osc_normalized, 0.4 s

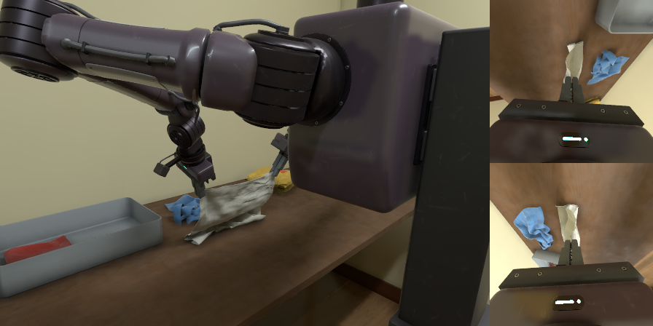R 473 -246 981, 28 38 -88, -95 -1 -31, 2. L 468 58 981, 29 -37 -88, 95 1 31, 2. Base. Camera -203 531 1271, 70 -67 -25, -68 -73 2

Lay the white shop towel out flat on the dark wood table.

[-0.235, -0.002, -0.220, -0.001, -0.122, 0.003, 1.00, -0.234, -0.005, -0.222, 0.007, -0.131, -0.002, 0.99, 0.000, 0.000, 0.000]
